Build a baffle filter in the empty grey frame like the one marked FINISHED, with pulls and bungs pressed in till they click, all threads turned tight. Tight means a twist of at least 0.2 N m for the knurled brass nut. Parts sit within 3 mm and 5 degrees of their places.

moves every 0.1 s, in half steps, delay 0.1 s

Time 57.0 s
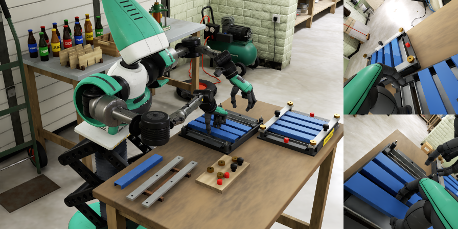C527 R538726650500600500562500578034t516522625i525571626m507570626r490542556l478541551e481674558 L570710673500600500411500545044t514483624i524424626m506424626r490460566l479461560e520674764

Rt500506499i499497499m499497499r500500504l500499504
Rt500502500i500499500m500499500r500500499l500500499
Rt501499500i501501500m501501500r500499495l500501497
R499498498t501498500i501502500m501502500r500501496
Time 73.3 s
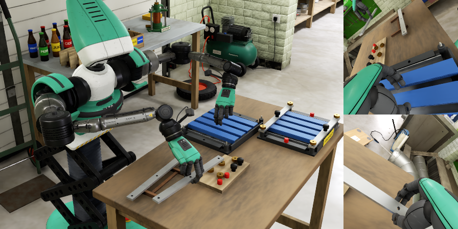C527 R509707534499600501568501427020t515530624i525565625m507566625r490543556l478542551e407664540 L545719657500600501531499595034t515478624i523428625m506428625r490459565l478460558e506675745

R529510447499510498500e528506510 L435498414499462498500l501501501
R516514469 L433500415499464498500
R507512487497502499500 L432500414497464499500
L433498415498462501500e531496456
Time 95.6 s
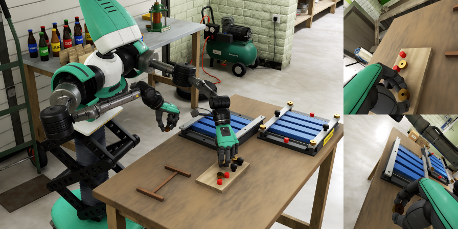C527 R489709624500600500579500562016t515531624i524561625m507564625r490543556l478542551e400671564 L541728593501600499481501598021t515472624i524437625m506435625r490460566l479461560e509683696

Lt501487497m500505498
L500492500i499506498m500505498r500500497l501499497
L498482501t501488497i499507498m500506498r500500497l501499497
L498464505500496500500r500500497
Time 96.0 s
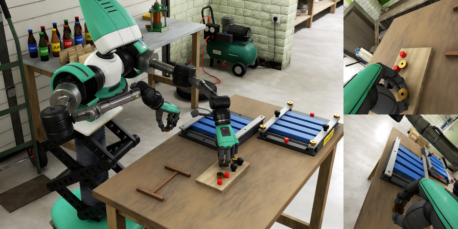C527 R489709624500600500579500562016t515531624i524561625m507564625r490543556l478542551e400671564 L541728593501600499481501598018t515469624i524437625m506436625r490460563l479461557e509683696

L501442515500490500500r500500497l500500498
L504438534500482500500e527468542
L505452561500472500500t501487496i498507498r500499497l500500498e539472570
L508472579500466500500t501485495i498508498m499507497l500499498e539482588
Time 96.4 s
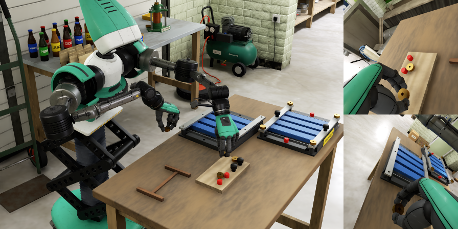C527 R489709623500600500579500562016t515531624i524561625m507564625r490543556l478542551e400671564 L542717596501600499474501597018t515469624i524437625m507436625r490460560l479460554e512678701

L510490587501464502500t502483494i498509497m499508497
L509498590501464502500r499499498l500499499
L506500589501464502500t502483495i498510497m500509497l500499499
L508498588500464500500r500499499
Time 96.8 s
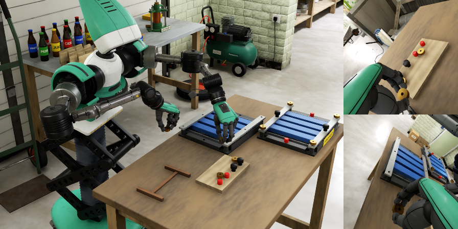C527 R489709624500600500579500562016t515531624i524561625m507564625r490543556l478542551e400671564 L543714615501600499449501586017t515469623i524437625m506436625r490459557l479459552e519675720

L509500590502464499500e508492575
R503500505 L509500590503464501500e503490571
R508502516 L508500588501464502500e499494564
R519506535498498501500 L510498587501464502500e496496565
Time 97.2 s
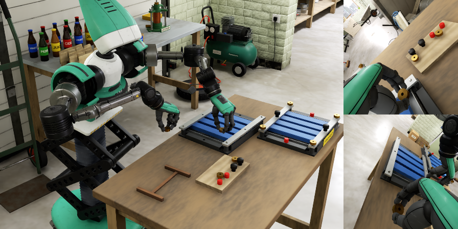C527 R489709624500600500579500562016t515531624i524561625m507564625r490543556l478542551e402671564 L545714636501600499426502567017t515469624i523438625m506437625r490458556l478458551e521674741

R532510560 L509500590501462502500
R544512579 L509500590503462501500
R552516590 L511500589503464501500
R550518591e597492530 L511498589501464502500t501482494i499510497r499499499
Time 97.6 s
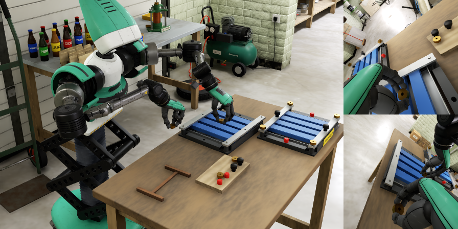C527 R495712635499600500578501563016t515531624i524561625m507564625r490543556l478542551e414670566 L547714653501600499412502547017t515469624i523438625m506437625r490458556l478458551e520674751

R546518584499500498500 L509498590501464502500
R535518563 L508498588502464499500
R519522535 L508500588502464499500e478494552
R507516514 L508500588501464502500e475492551
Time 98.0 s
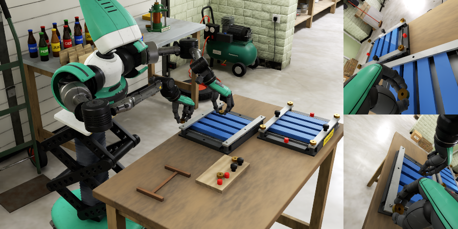C527 R506716654499600499578501563016t515531624i524561625m507564625r490543556l478542551e435670574 L549714675502600499402502518017t514469624i524438625m506437625r490457556l478458551e514674767

R502506504 L508498588501464502500
R498502501t503519493 L508500588503464501500
L508500588503464501500
L508500584501466502500
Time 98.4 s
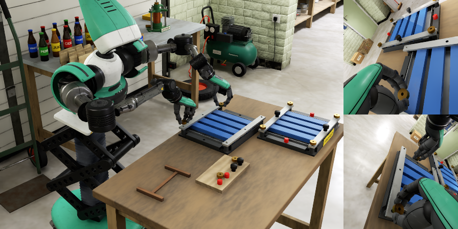C527 R506718655500600499578501563016t515531624i524561625m507564625r490543556l478542551e435670574 L550714692501600499400501494017t514469624i524438625m506437625r490457556l478458551e510674775

L508504575500468500500
L505510556502476499500t502485496i498508498m500507498
L502514535503486501500t502488497i498507498m500505498
L501512515m500506498
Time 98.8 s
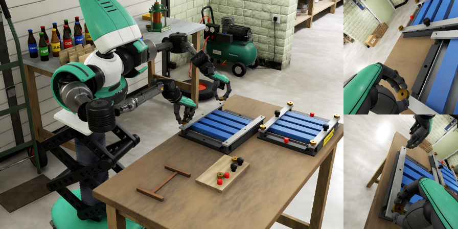C527 R506718655500600499578500563016t516531624i524561625m507564625r490543556l478542551e435670574 L552716709501600500404501471017t514469624i524438625m506436625r490457556l478458551e503674784

L500506504500498500500
hold
hold
R498502501497500499500 L500500500497500499500
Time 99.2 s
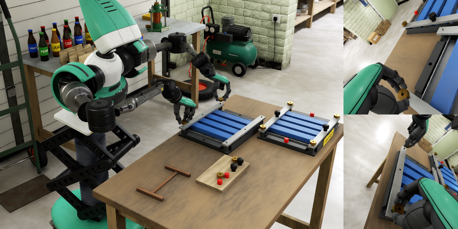C527 R506718655500600499578500563016t516531624i524561625m507564625r490543556l478542551e435670574 L552717710501600500405501469018t515470624i524438625m506436625r490457556l478458551e503675784

R496508502496500500500 L498502501495500498500t501486496
R496510502 L498504501
R498510501 L498506501497500499500
R500508500 L500508500
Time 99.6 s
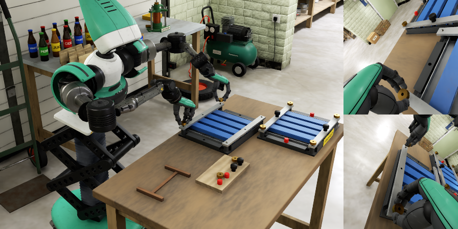C527 R506720655500600497578502562016t516531624i524561625m507564625r490543556l478542551e436671574 L552718710502600497405501469017t515469624i524438625m506436625r490457556l478458551e502675786

R500506500 L500508500
L498506501
R500502500500506500500t501518494i498492497m499491497 L498506501
R500502500500526500500t501515495m499492497 L500504500
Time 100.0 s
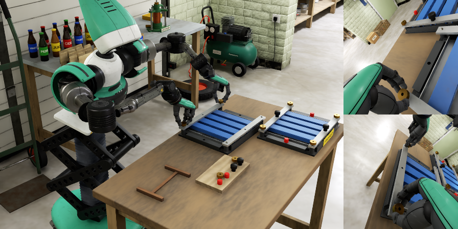C527 R506720655500600497578501562016t516532624i524561625m507564624r490543556l478542551e436671574 L552719710502600496405501469017t515469624i524438625m506436625r490457556l478458551e501675786

R500502500498550501500t501514496i498494498m499493498 L500502500500504500500t501490497i499506498m500505498
R500502500497578499500t501513496 L500500500500526500500t500497499i500502499m500502499
R500502500499600498500t501515495i499493498 L500500500500550500500t500499500i500501500m500501500
R500502500499612498500i499492498m500492497 L500500500501578497500t500499500i500501500
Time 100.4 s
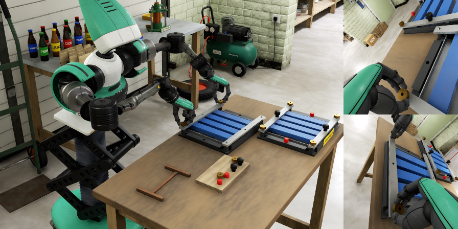C527 R506720655500600497595501531017t516532624i523562625m506564625r490543556l478542551e439669576 L552720710502600496403501477018t515470624i524437625m506436625r490457556l478458551e500675788

R500502500499612498500t501517495i499491498m500491497 L498500501501600497500t500493498i499503499m500502499r500502510l501502508
R500502500499606498500t501517494i498490497m500491496e574498572 L498498501501604497500t501485496i499507498m500507497r500502507l501502506
R497502499497602499500t500516495i498491497m500491497e565472577 L501498502498598496500t501481494i499509497m500509496r500500502l500500502
R497502499497598499500t500514495i498493497m500492497e553438585 L501496502498594496500t501480494i498511497m500510496l500500498
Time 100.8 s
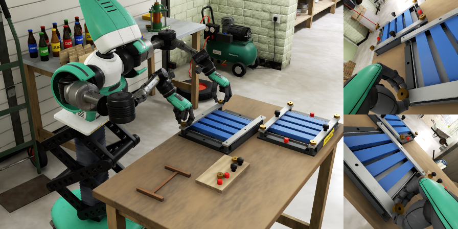C527 R507720655500600499584499445016t516532624i524561625m506564625r490543556l478542551e456667593 L552720710501600498413502550017t516469624i524437625m506436625r490459563l479460557e487674798

R497502499497592499500t500513496m500493497e539426583 L501496502498592496500t500481494i498509497r500500497l501499498
R496502497497592499500e529432582 L503496501498592496500t500482494m500509497r500499497l501499498
R498502496498596501500t500517494i499490497m500491496e524442585 L502496499499596498500t499486495i499507497m500507497l500499498
R499500498500598500500t500514496i499492498m500493498 L502496499501602497500t499489497i499506498m500506498r500499497l500500498
